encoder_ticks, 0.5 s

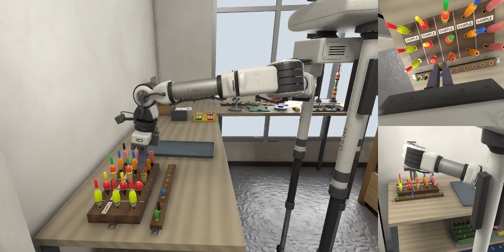R joints -64 102 101 77 77 73 -9, 822 264 127, 16 -1 -99, -5 -100 0, 8. Torso joints 617. Base. Camera 657 866 457, 2 -95 -32, -100 -2 -2
1323,3210,3195,2923,2925,2879,1949,8,617,0,0,2048

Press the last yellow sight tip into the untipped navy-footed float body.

1337,3196,3198,2861,2925,2885,1997,0,617,0,0,2048
